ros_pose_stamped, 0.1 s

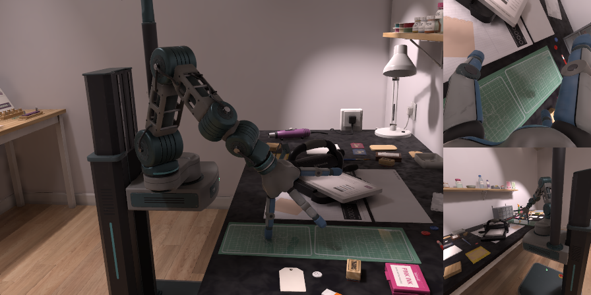R 472 -290 81, 60 20 -77, 32 -95 0, 160, tips 0 -94 157, 124 0 138, 0 93 157, -124 0 138. Base. Camera 418 -1303 534, -15 95 -27, 99 15 -5
pose: {position: {x: 0.4724, y: -0.2899, z: 0.0815}, orientation: {x: -0.930, y: -0.151, z: -0.332, w: 0.053}}
gripper: {position: 0.1604}
thumb: {thumb_x: 0.0000, thumb_y: -0.0936, thumb_z: 0.1574}
index: {index_x: 0.1239, index_y: 0.0000, index_z: 0.1383}
middle: {middle_x: 0.0000, middle_y: 0.0932, middle_z: 0.1573}
ring: {ring_x: -0.1241, ring_y: 0.0000, ring_z: 0.1381}
base: {forward: 0.0000, left: 0.0000, turn_left: 0.000}

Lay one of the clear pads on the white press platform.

pose: {position: {x: 0.4389, y: -0.2896, z: 0.0795}, orientation: {x: -0.927, y: -0.150, z: -0.338, w: 0.055}}
thumb: {thumb_x: 0.0000, thumb_y: -0.0934, thumb_z: 0.1579}
index: {index_x: 0.1244, index_y: 0.0000, index_z: 0.1385}
middle: {middle_x: 0.0000, middle_y: 0.0931, middle_z: 0.1576}
ring: {ring_x: -0.1262, ring_y: 0.0000, ring_z: 0.1359}
